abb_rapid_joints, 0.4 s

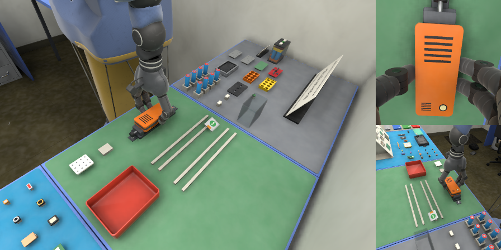R joints 121 38 -122 140 -64 8 -2, 499 -170 847, -2 0 -100, -99 -16 2, 50, tips 0 -40 177, 15 33 179, -15 33 179. Torso joints 559. Camera 908 -416 1325, -47 47 -75, 64 76 8
MoveAbsJ [121.1,37.8,-122.0,140.3,-64.3,7.6,-2.0], vmax, fine, tool0;
g_MoveTo 50.1;
Set_thumb [0.0,-39.5,177.3];
Set_index [15.2,33.1,178.9];
Set_middle [-15.2,33.1,178.9];
Set_torso [558.6];

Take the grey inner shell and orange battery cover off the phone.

MoveAbsJ [121.4,37.9,-121.8,140.3,-64.4,7.8,-2.0], vmax, fine, tool0;
g_MoveTo 32.4;
Set_thumb [0.0,-8.2,166.6];
Set_index [15.2,7.3,170.4];
Set_middle [-15.2,7.4,170.4];
